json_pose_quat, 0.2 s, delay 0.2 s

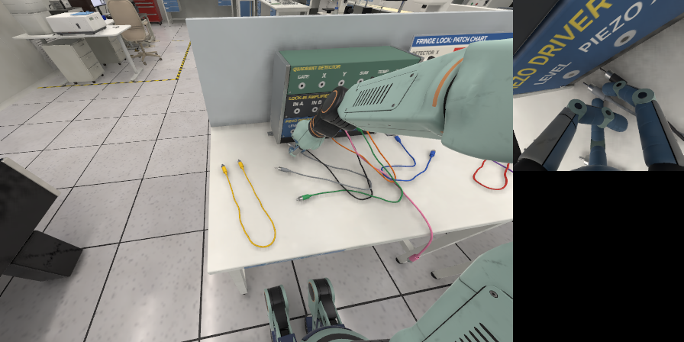R 541 -5 877, 53 14 -83, -73 -43 -54, 24, tips 0 29 108, 14 7 145, -14 6 145. Base. Head -9 49. Camera 95 198 1276, 65 -10 -75, -15 -99 0
{"arm": {"position": [0.541, -0.005, 0.877], "rotation": [0.205, -0.821, 0.493, -0.202], "gripper": 0.024, "thumb": [0.000, 0.029, 0.108], "index": [0.014, 0.007, 0.145], "middle": [-0.014, 0.006, 0.145]}, "base": [0.000, 0.000, 0.000], "head": [-0.150, 0.851]}

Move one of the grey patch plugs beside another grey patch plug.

{"arm": {"position": [0.541, -0.005, 0.873], "rotation": [0.205, -0.822, 0.492, -0.201], "gripper": 0.033, "thumb": [0.000, 0.029, 0.109], "index": [0.017, 0.014, 0.150], "middle": [-0.018, 0.017, 0.150]}, "head": [-0.153, 0.851]}
